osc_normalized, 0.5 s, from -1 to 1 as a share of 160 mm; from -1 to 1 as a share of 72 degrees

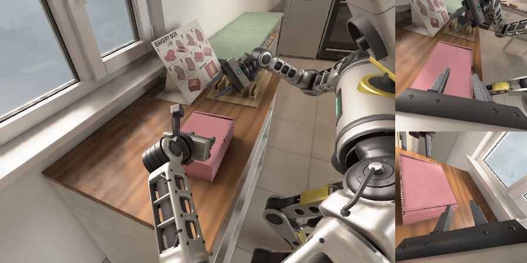R 469 -154 150, 60 70 -39, 69 -21 69, 41. L 408 75 128, 3 -88 -48, -100 -4 1, 52. Base. Camera 199 489 525, 37 -69 -63, -90 -43 -5

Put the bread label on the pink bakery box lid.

[0.224, -0.595, 0.069, -0.591, -0.283, -0.140, 0.38, 0.172, 0.081, 0.103, 0.293, 0.011, 0.000, 0.26, 0.000, 0.000, 0.000]
